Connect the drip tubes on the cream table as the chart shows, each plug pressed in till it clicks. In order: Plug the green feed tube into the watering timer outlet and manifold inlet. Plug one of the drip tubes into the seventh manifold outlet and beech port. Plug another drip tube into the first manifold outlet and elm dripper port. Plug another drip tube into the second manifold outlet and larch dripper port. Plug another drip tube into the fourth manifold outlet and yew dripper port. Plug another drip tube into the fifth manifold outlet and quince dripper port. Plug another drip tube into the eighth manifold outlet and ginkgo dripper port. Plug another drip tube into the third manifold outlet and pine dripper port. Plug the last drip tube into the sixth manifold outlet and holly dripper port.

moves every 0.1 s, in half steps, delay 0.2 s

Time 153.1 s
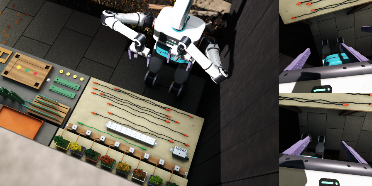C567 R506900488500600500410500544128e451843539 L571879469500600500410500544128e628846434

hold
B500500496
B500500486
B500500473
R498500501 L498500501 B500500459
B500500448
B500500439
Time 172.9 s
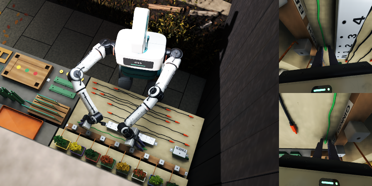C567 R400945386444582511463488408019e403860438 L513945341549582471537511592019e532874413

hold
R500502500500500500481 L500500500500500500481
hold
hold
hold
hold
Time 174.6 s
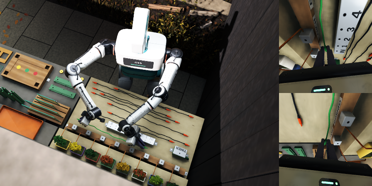C567 R402931386448585508461485409011e399852444 L513936341546583469530519594011e540865410

R560464488483508482500e500482507 L515458504483476521500
R565470485485510481500e504488502 L518460502483476521500
R568478483485510481500e506492501 L523462501483474521500
R570480481483508482500e506492498 L527464501484474523500
R570484481483508482500e504494499 L532468500483474521500
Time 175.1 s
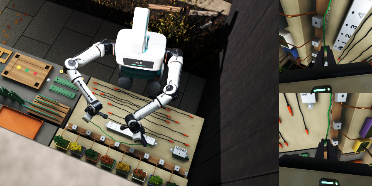C567 R416918384463593498450479416011e399846447 L516924342536586464502538592011e555853408

R570488481482508481500e505496497 L535472498483474521500
R570490481482508481500 L537478497483476521500
R571492480485510481500 L538478496483476521500
R571494480485510481500 L541482496483476521500
R570496479482508481500 L543484495483474521500
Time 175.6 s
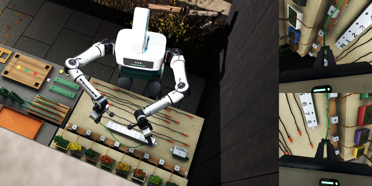C567 R435913379479597485440475424011e400844446 L524915342528586457471550582011e572847409

R569496477482508481500e508498494 L542488493483474521500
R572498478483508482500 L542490493483476521500
R572498478483508482500 L543494492483476521500
R570500479482508481500 L545494491481474522500
R570502479482508481500 L545496491481474522500
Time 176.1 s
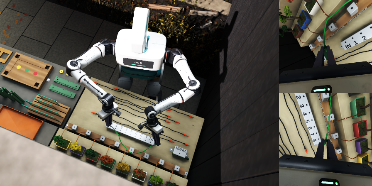C567 R454911373494596472429476434011e404844443 L535911341522583449443554563011e588846413

R571502476482508481500e518502488 L542498491483476521500
R571502476483508482500 L544502490482476520500
R572504478483508482500 L544502490482474520500
R572506478482508481500 L544502490481476522500
R569506477482510481500 L544504490481476522500
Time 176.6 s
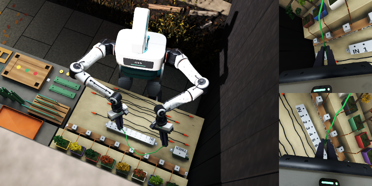C567 R476912366508589455419479445011e409846439 L549910338518576438419547534011e601849417

R569506477482510481500 L544508490483476521500
R571510476483508482500e534512479 L541510489483474521500
R571512476483508482500e539512478 L541512489483474521500
R569512477483508482500 L541514489480476521500
R569514477482508481500 L541518489480476521500
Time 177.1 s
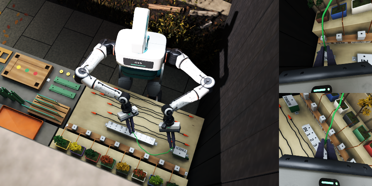C567 R493913361517579442412485454011e417850433 L560911335518570431406534509011e611855422

R568516475482508481500 L536522490483476521500
R568522475482508481500 L534528489483474521500
R566528476483508482500 L529534490482476520500e506522501
R557540480485508486500 L522540493485482517500
R545548484489506491500e543550488 L512540497489488512500
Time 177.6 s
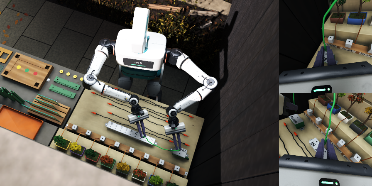C567 R514918354525564427407495464011e428859427 L571917332523561424403511479011e617862425

R525542490e527536494 L506534498495492506500
R509530496499500498500e511522498 L502522499
R500516500e500508500
hold
hold
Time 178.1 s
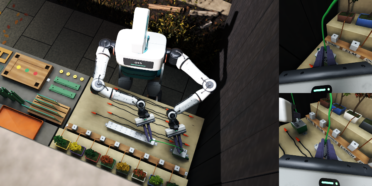C567 R525929350526556422405500468011e438870424 L575926331526556421405500468011e617867424

L500500500
hold
R500504500 L500504500
R500508500 L501508502
R500512500 L501512502
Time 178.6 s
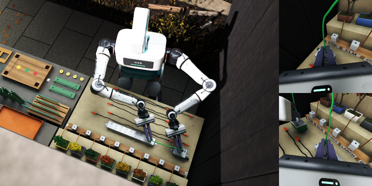C567 R524929350526556422405500468011e438870424 L574926331526556421405500469011e617867424

R500514500 L500514500
R501514502 L500512500
R501512502 L500512500
R498510501 L501510502
hold
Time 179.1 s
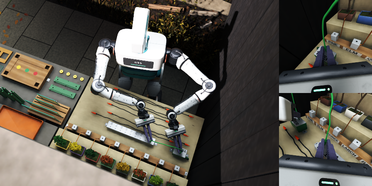C567 R525932350527556422405500468011e438872424 L575929331526556421405500468011e617868424

hold
hold
R498514501 L499516503
R498524501 L499524503
R498530501 L499530503
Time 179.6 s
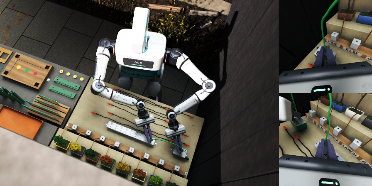C567 R525933350527556421405500468011e438873424 L575929331526555421405500469011e617869424

R498530501 L499532503
R498534501 L501538502
R498536501 L501540502
R497534502 L499538506
R495526506 L498528508
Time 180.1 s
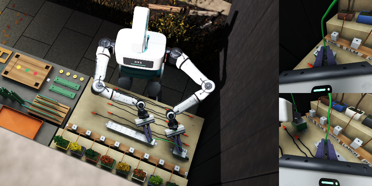C567 R525934350527554420405500468011e438876424 L574931331527553419405499468011e616870423

R495518506e502488499 L498520508
R495510503 L499510506e501490502
R497502502 L501504504
R497496499 L499498503
L499496503
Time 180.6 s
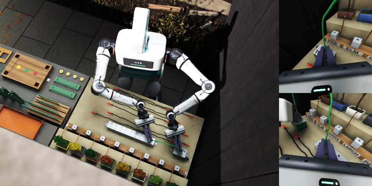C567 R525935350527555421405500468011e438875424 L574932331526554420405499469011e616870423

hold
hold
R497496502498500501510 L499496503500500500510
R497496502498500501508 L499496503500500500508
hold
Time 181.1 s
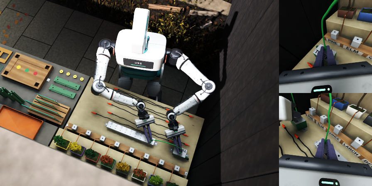C567 R525935350527557422405500468011e438874424 L574932331526556422405500469011e616869423

R498496501
hold
hold
hold
hold
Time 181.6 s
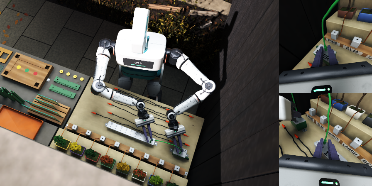C567 R524934351526556422405499468019e438873424 L574931331526556422405500469019e617869423

R496490515 L498494508
R491478533 L495488518
R485458556503500501500 L491476530
R484444572506496505500e471446508 L488470540502500499500
R488438578513490515500e478426510 L489466544504504495500
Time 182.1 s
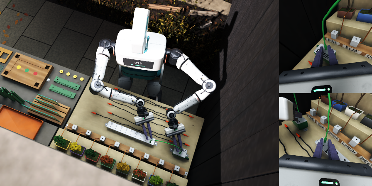C567 R523931355526557422405499468019e436872424 L574930334526556422405500469019e617869424

R491438576519488521500e492420513 L491468543507510493500
R489446566520488523500e494424516 L496474537513516487500
R484456555519488521500 L498476533519522482500
R471464542518488516500 L500476529520526479500
R455472533518488516500 L501476526520526479500
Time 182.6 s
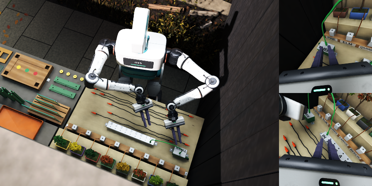C567 R520915375524570432410490458019e431854428 L571921345523560424403509478019e621864428

R446478527517488518500 L501478526520526479500
R443484522517488518500 L503476525520524479500
R440486519517490518500 L501474523520524479500
R439486517517490518500e469480521 L499474523521526478500
R439488517517490518500 L497474521523526480500
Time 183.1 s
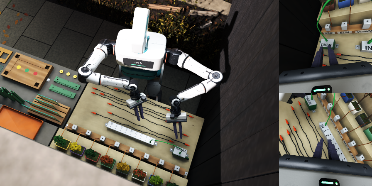C567 R506909383518583447417484447019e421846433 L572914352518570431405530506019e626859434

R439490517517490518500 L492472517521524481500
R439488517514490517500 L486472512520524479500e484468491
R436488517514490517500 L480474509520526479500
R436488517517490518500 L476480507520526479500
R438488516517490518500 L472488502520524479500
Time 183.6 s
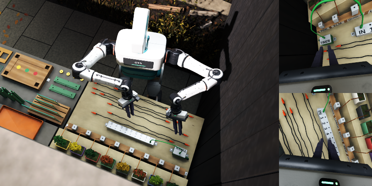C567 R489905388509592461426480436019e413842438 L569907357516579441417543535019e624853434

R441488516517488518500 L472500498520524479500
R439488517517488518500e487490513 L472512498520526479500
R439490517515490519500e487490513 L479522497520526479500
R438494516515490519500e489492512 L484528499518526480500
R438500516517490518500 L489532498518526480500
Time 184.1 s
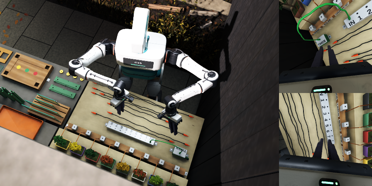C567 R472902392497597476437480425019e408841442 L562906357520586453438548562019e615847427

R439506517516490516500 L491532497520524479500
R441516516514490517500 L491532497520524479500
R445524516515490519500 L492534498521526481500
R449532513515490519500 L496532498519526482500
R452538511517488518500 L496534498518526480500e465500480
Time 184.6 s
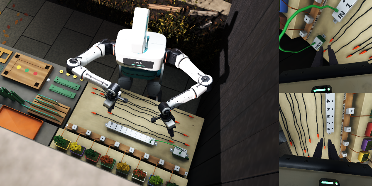C567 R456904397484598489448482417019e404841445 L559915357527589464465544583019e606847420

R453542513517488518500 L494534499520526479500
R456544513514490517500 L493532497520526479500
R457544512514490517500 L496532498518526480500
R459546511516490516500e508512490 L496532498518524480500
R461546510517490518500 L496534498520524479500
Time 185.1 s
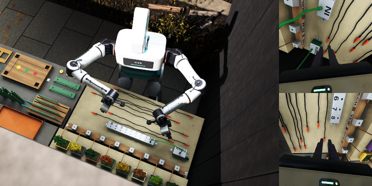C567 R443914400468595501460487409019e403845443 L558924356536589474495530595019e596848415

R462548509515488519500 L496534498520526479500
R468552507514488517500 L497534499518526480500
R474554508516490516500 L499534498518524480500
R480558506513490515500 L498534497516522482500
R487558502510492510500 L496534498513518487500
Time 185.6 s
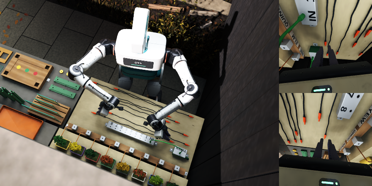C567 R433928403453587511471496404019e405851439 L557933356548586480522510597019e586853410

R491546501506496505500 L499526498507512493500
R496530501502498503500 L500516500503506498500
R498514501
L500502500500500500500
hold
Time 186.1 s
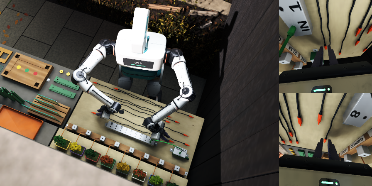C567 R430940403446583514476500403019e409858435 L556940355553583482534499594019e579858407

hold
R487504502500508500500 L511506495
R475512505500514500500 L520512491500502500500
R471522508500514500500e487506506 L522522490e510504500
R475528505500512500500 L519526492
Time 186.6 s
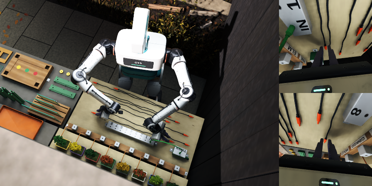C567 R429940404446583515473500404019e408859435 L557941355553583482534499594019e580858407

R485524503 L511524495
R496518501500502500500 L503518498
R500508500 L500508500
hold
hold
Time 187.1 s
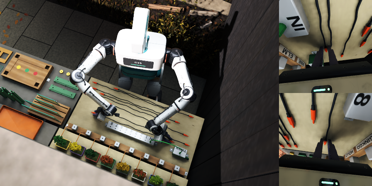C567 R424946405447583520465500406019e406861436 L561947353553583481534499594019e581861407

R500502500500500500481 L500502500500500500481
hold
hold
hold
hold
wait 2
